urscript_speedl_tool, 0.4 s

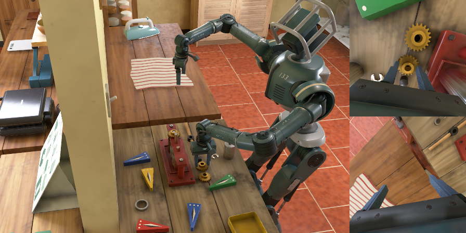R 43 1049 1831, 0 100 0, -24 0 -97, 110. L 140 1241 1360, 0 100 -1, -98 0 -18, 45. Base. Camera 1269, 0 58 81, 100 -1 0

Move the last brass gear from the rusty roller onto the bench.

speedl(in_tool([0.000, 0.000, 0.000, 0.00, 0.00, 0.00]), a=5) # right
rq_move(0) # right
speedl(in_tool([-0.026, 0.028, -0.177, 0.00, 0.00, 0.00]), a=5) # left
rq_move(150) # left
set_base([0.000, 0.000, 0.000])
